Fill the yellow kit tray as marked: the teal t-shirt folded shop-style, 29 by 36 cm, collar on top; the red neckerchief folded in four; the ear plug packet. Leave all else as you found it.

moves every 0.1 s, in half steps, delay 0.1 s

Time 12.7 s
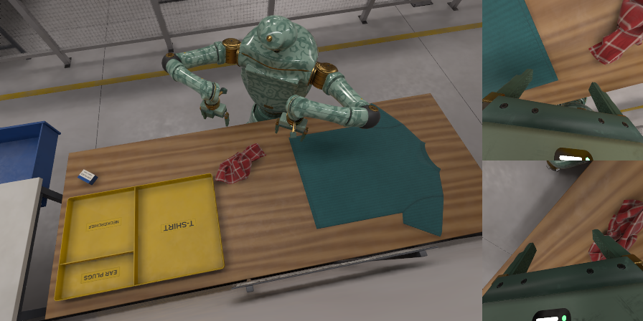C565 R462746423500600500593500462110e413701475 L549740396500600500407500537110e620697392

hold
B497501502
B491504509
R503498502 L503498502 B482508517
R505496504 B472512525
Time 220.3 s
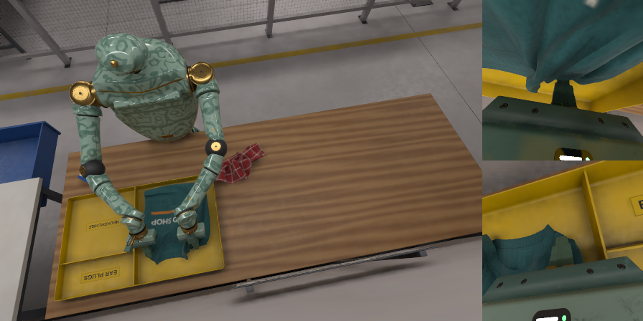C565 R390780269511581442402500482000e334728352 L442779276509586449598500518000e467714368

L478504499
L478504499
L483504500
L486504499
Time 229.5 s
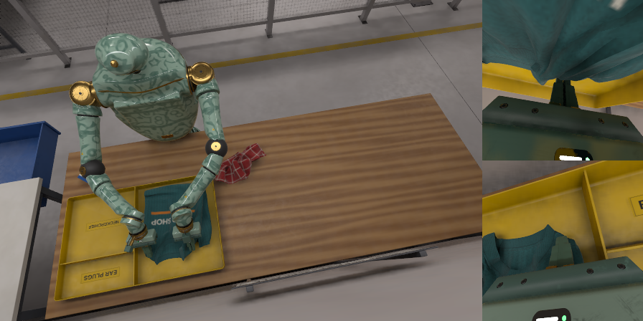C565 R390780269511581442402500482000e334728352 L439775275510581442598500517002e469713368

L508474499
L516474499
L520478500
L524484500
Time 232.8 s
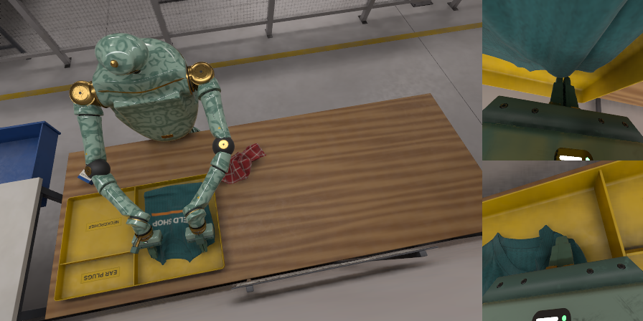C565 R397780268511581442402500482000e343726351 L453775273510581443598500517002e475713370

R506502499
R503502500
hold
hold
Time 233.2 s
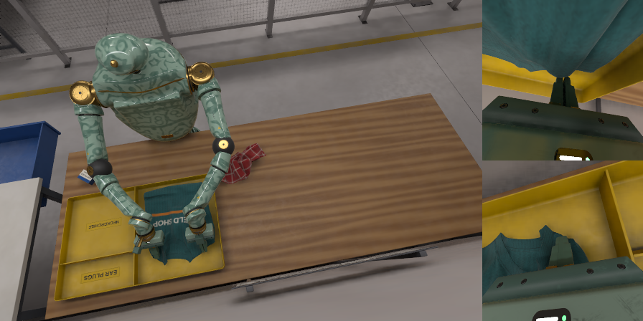C565 R398780267511581442402500482000e344726351 L453775273510581443598500517002e475713370

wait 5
R502490501
R502476504
R499470509
R497470515
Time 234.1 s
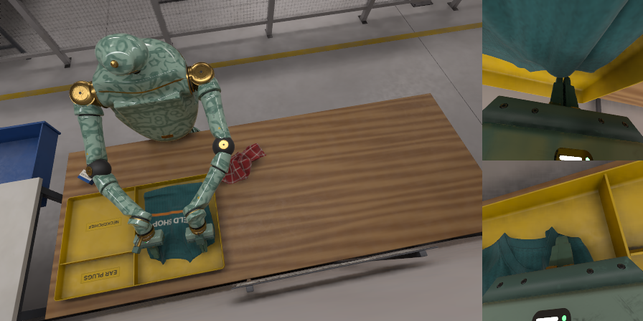C565 R399776268511581442402500482000e342726351 L453775273510581443598500517002e476713370

R490478530
R487488545
R485498544
R488504536
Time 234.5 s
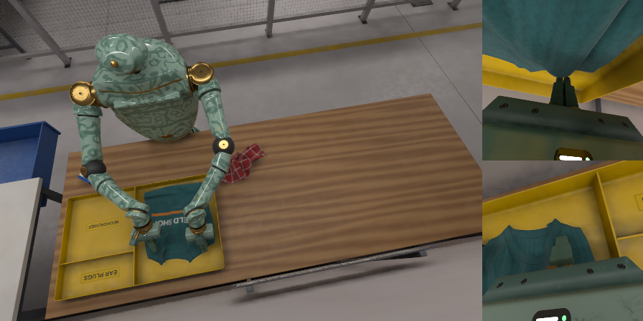C565 R396773276511581442402500482000e334729352 L453775273510581443598500517002e476713370

R493516527
R497526518
R500524507
R500518503
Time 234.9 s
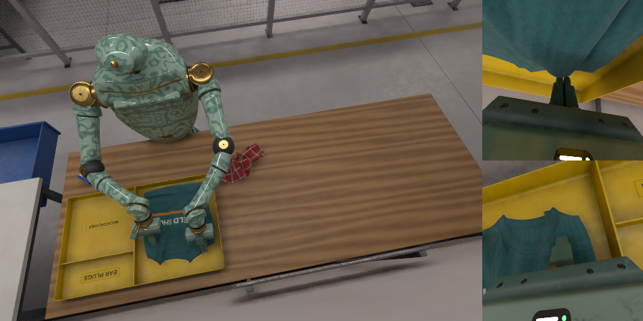C565 R395777280511581442402500482000e331732354 L453775273510581443598500517002e476713370

R499512502
R499508502
hold
hold
L500488500
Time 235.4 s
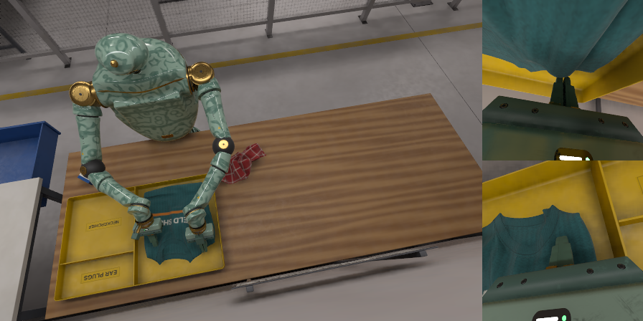C565 R395778280511580442402500482000e331732355 L453775273510581443598500517002e475713370

L500478503
L504474505e519482501
L505476506
L511484505
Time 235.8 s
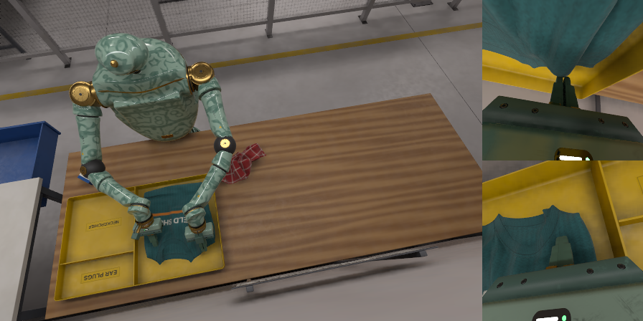C565 R395778280511580442402500482000e331733355 L454771274510581442598500517002e479710370

L515494506
L520498507
L521500508
L517502507
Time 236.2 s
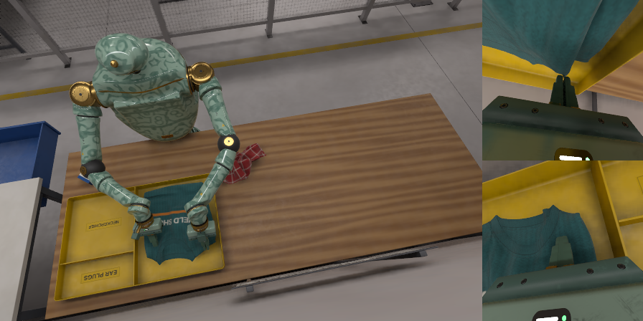C565 R395778280511580442402500482000e331733355 L457770276510581442598500517002e483710371

L512504504
L507512500
L504518498
L502518497
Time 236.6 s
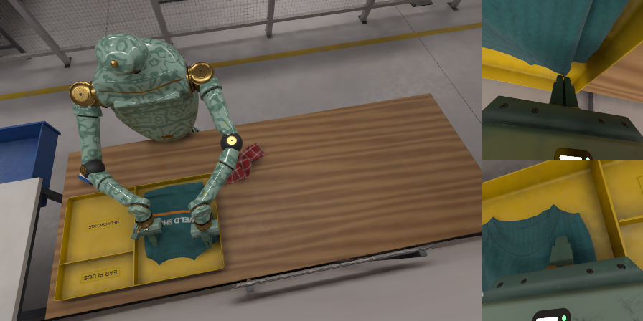C565 R395778280511580442402500482000e331733355 L460772276510581443598500517002e483711372

L501512498
L501506498
hold
hold
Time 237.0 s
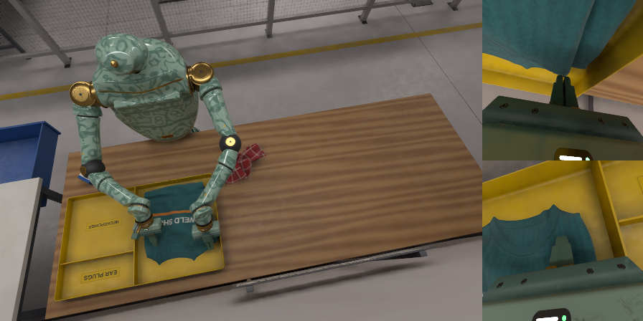C565 R395778280511580442402500482000e331733355 L460774276510581443598500517002e482712372

hold
hold
hold
hold
hold
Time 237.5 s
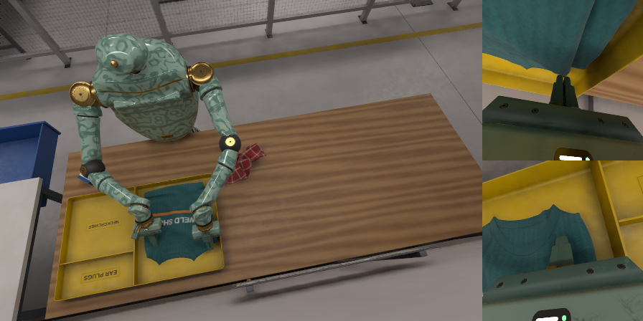C565 R395778280511580442402500482000e331733355 L460774276510581443598500517002e482712372

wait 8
R499496502 L497500500
R499488502502500501507
R497478500 L496498499
R496474499501500498505 L496496499
R493480500 L494496498
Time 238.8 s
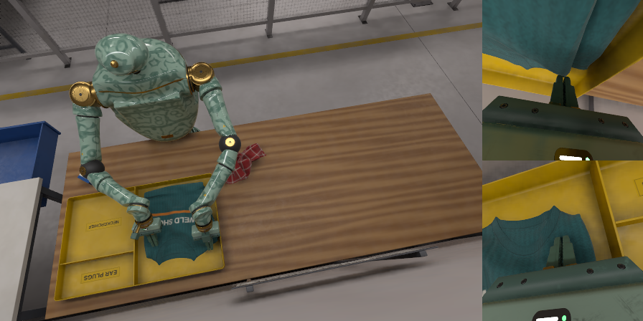C565 R395775280511581442402500482007e330731354 L459774275510581443598500517002e482712371

R492488501504500498507 L494496498
R486494499508500496500 L496496499
R478496496511500495507 L494496501
R469498492511498495500 L493496500
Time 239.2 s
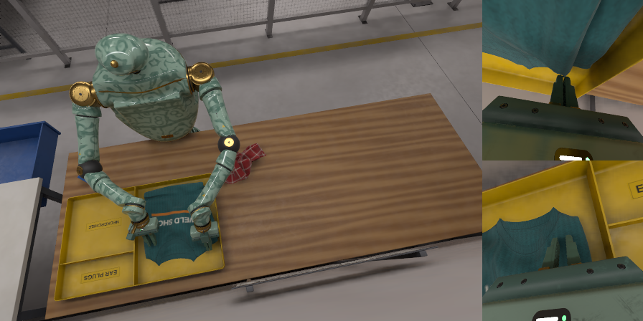C565 R392773280512583446402503482021e328730353 L458774275510581443598500517002e481712371

R464498491509498494503 L493494500
R469498495508500493500 L494496501
R478498496505500496500 L496496502
R487500498503500500500 L499498502
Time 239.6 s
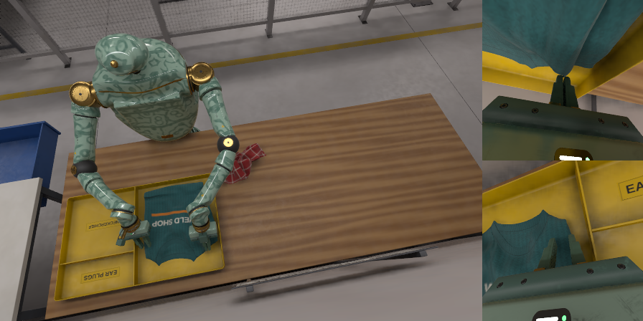C565 R386773278516586452402509482024e323729353 L457773275510581443598500517002e480712371

hold
hold
hold
R499506502
R499512502
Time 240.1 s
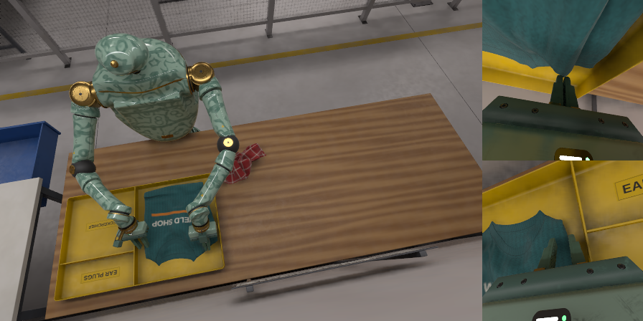C565 R384773278516586452402509482024e323729353 L457773275510581443598500517002e480712371

R497516500
R497516500
R499516502
R500514500
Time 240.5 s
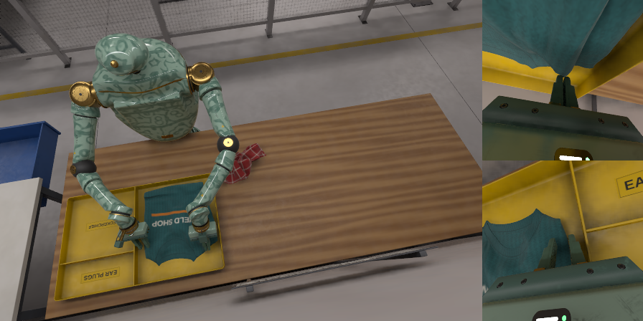C565 R384777278516586452402509482024e323730354 L457773275510581443598500517002e480712371

R500512500
R499510502
R499506502
R499504502
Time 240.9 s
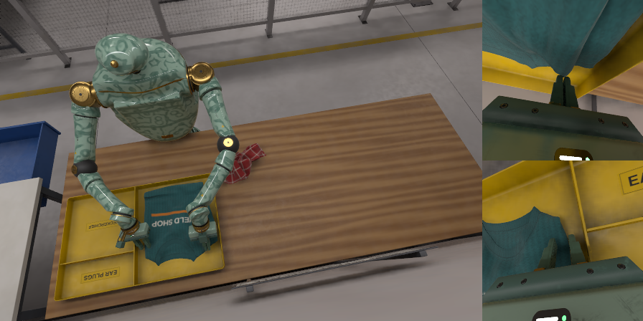C565 R384779278517586452402509482024e323731354 L457773275510581443598500517002e480712371

hold
hold
R502502501500500500496
R503502502500500500492
R503502502
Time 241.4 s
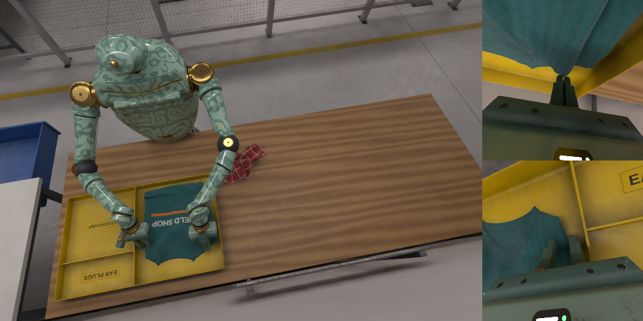C565 R384779278517586452402510482016e324731354 L457773275510581443598500517002e480712371

R502502501502500501495
R503502502
R503502502500500500497
R504502501
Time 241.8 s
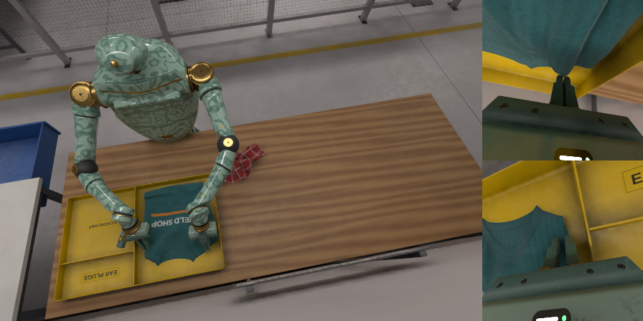C565 R385779278517586452402509482008e324731354 L457773275510581443598500517002e480712371

R503504502502500501495
R503502502
R504502501
hold
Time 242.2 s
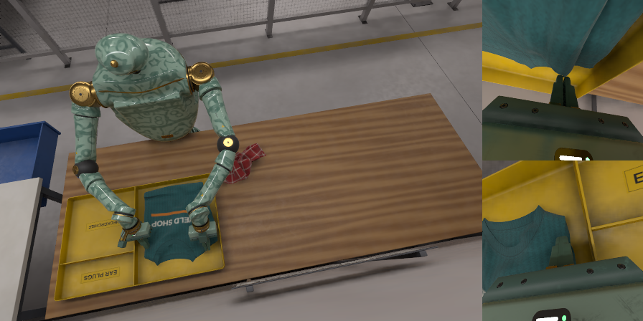C565 R386779278517586453402509482000e325731354 L457773275510581443598500517002e480712371

R503502502
hold
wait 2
L500498500
R502504501 L500496500
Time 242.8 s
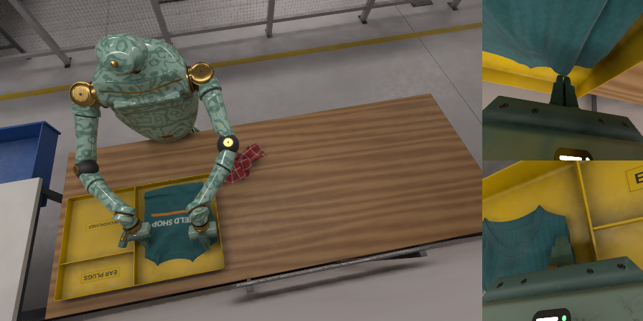C565 R386779278517586453402509482000e325731354 L457773275510581443598500517002e480712371

R503504502500500500500 L502494501
L504494501
R506504502 L504496501
R506504502 L504498501
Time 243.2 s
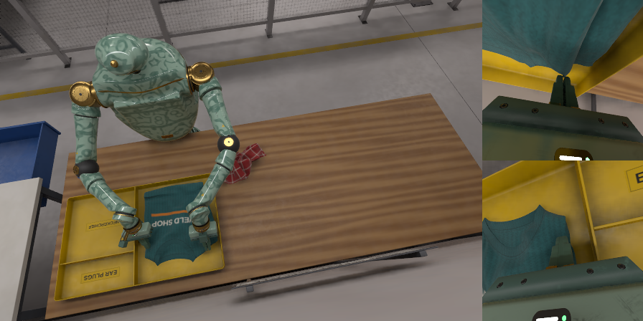C565 R387779278517586452402509482000e326731354 L457772275510581443598500517002e481711371

R508504503 L506498502
R509504501 L508500503
R510504503 L510500503
R512504504 L512500501
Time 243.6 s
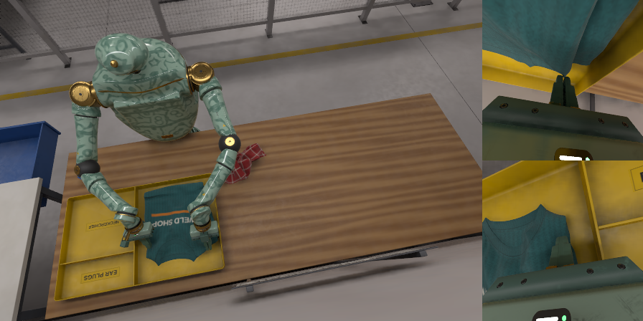C565 R388779278517586452402509482000e327731354 L459772275510581443598500517002e483711371

R515502503 L513498502
R516502502 L515498503
R518504503 L516500502
R519504504 L518500503
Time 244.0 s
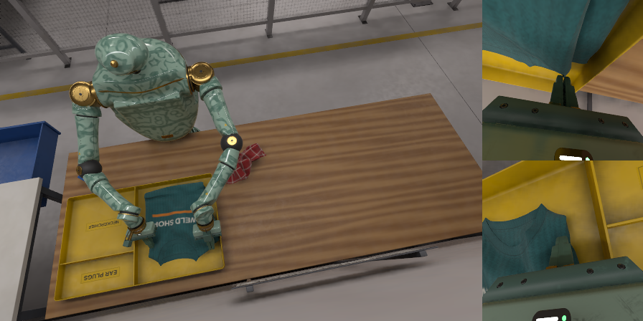C565 R392779279517586452402509482000e329731354 L462772276510581443598500517002e485711372

R520502503 L519500504
R520502503 L519500504
R518502503 L515500503
R513502502 L510498503
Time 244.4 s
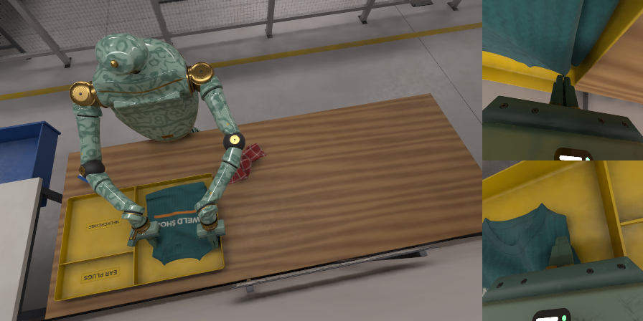C565 R396779279517586452402509482000e333731353 L466772277510581443598500517002e487711374

L504498501
hold
L500500500
hold
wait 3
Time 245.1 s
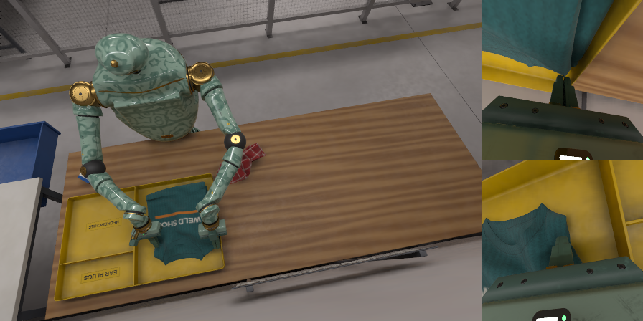C565 R397779279517586452402509482000e334730353 L467772277510581443598500517002e488711374

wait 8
L493498500
L484500498
L476502495
L474504496
L471504496
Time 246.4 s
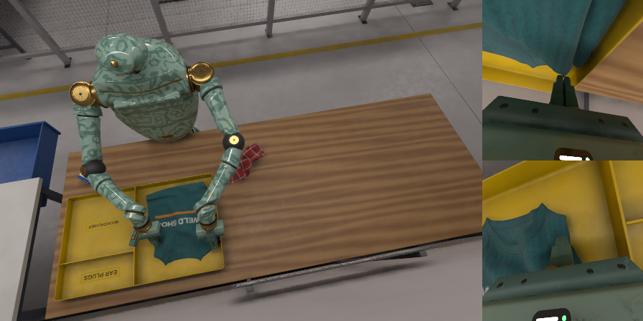C565 R397779279517586452402509482000e334730353 L463772276510581443598500517002e484712372

L474504496
L472508497
L472512497
L472512497
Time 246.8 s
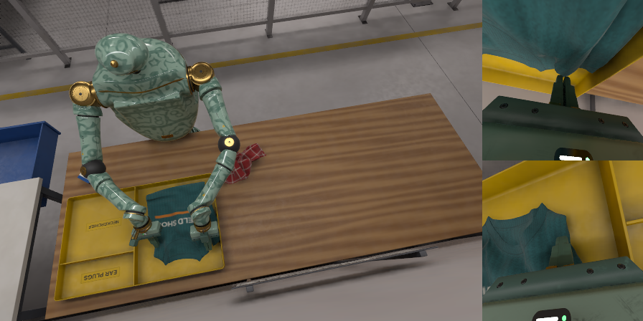C565 R397779279517586452402509482000e334730353 L457774275510581443598500517002e479713371

L474512498
L473512500
L476510500
L476510500
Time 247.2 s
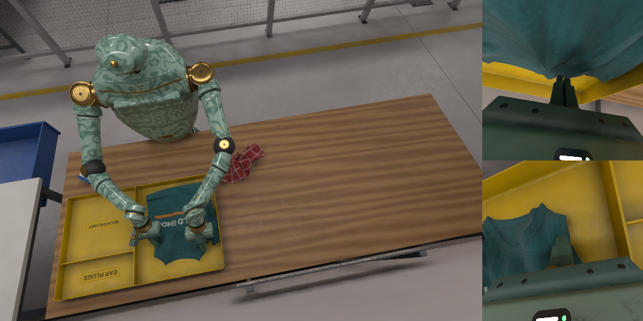C565 R397779279517586452402509482000e334730353 L451777275510581443598500517002e474714370

L476510500
L474508501
L476506502
L475506504
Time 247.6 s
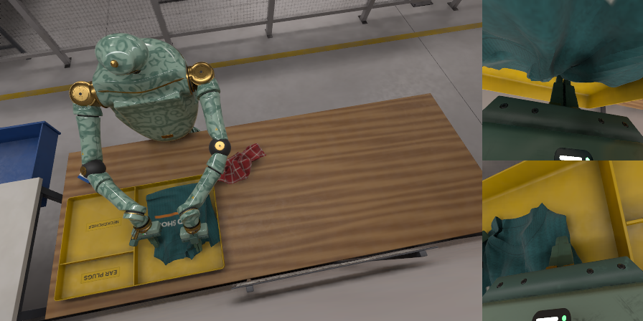C565 R397779279517586452402509482000e334730353 L446778274510581442598500517002e471715369

L473506503
L473506503500500500500
L475508504
L475508504
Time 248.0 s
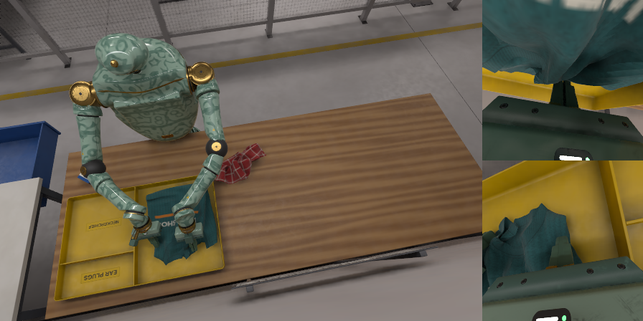C565 R397779279517586452402509482000e334730353 L440778275510581442598500517002e467715368

L475508504e484496495
L478508503
L485506504
L490506503
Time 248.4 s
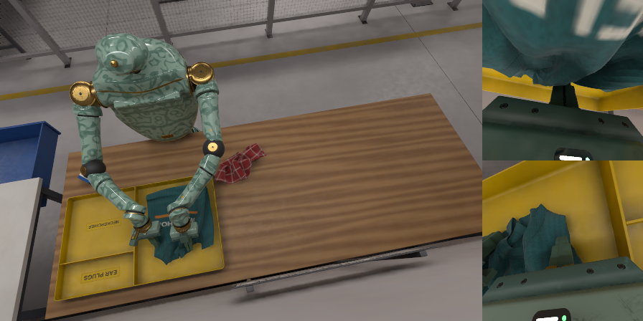C565 R397779279517586452402509482000e334731353 L435778275511580442598500517002e465715368

L496508502
hold
hold
L496506502502500501511
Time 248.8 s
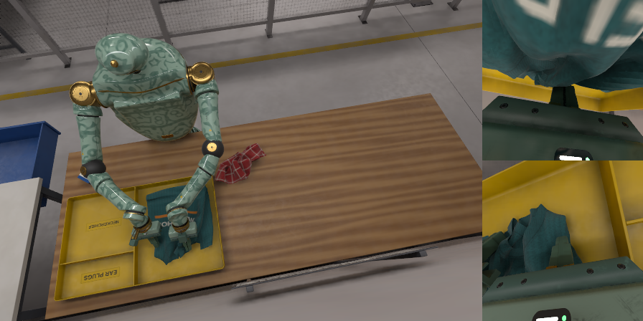C565 R397779279517586452402509482000e334731353 L435778275511580442598500517002e465715367

L493504500502500501513
L494496498
L497492500
L502480501
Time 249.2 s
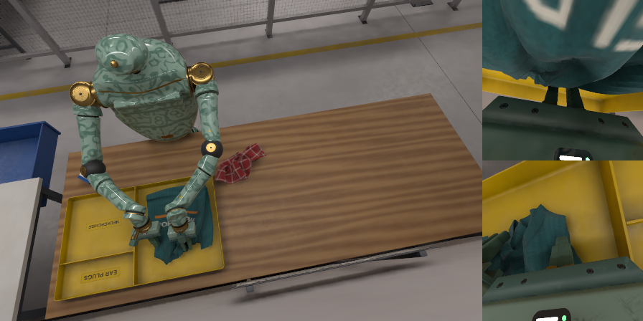C565 R397779279517586452402509482000e333731353 L434778275510581442598500517015e464715367

L504468501
L502476501
L502492501
hold
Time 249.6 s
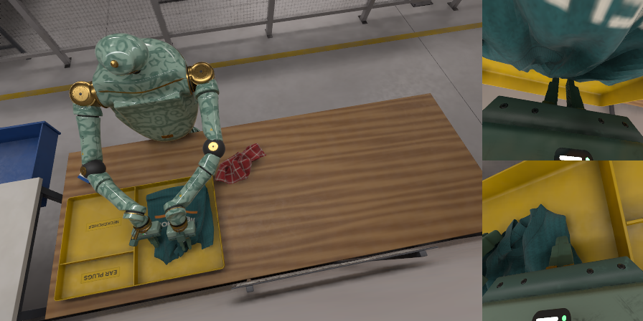C565 R397779279517586452402509482000e333731353 L434774275510581442598500517015e466713367

hold
L509488501
L519478501500500500504
L528472503
L535472506
